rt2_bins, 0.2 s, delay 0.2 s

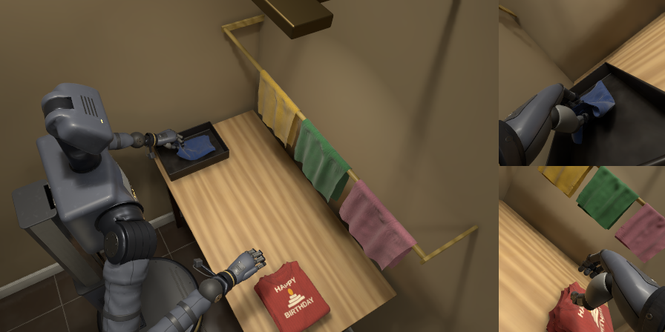R 397 -295 1003, 49 11 -87, 84 19 50, 44, tips 15 17 124, 21 76 125, 4 76 125, -13 76 122, -28 79 110. L 423 416 859, 43 -1 -90, -90 2 -43, 0, tips 16 -43 123, 22 -58 126, 4 -58 125, -12 -52 122, -28 -54 109. Base. Camera 99 -693 2248, 33 49 -81, 86 -50 4

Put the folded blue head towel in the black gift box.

0 128 128 128 128 128 128 138 128 128 128 128 128 128 128 128 128 128 128 128 128 128 128 126 128 127 128 128 128 255 128 128 128 128 128 128 128 128 128 128 128 128 128 128 128 128 128 128
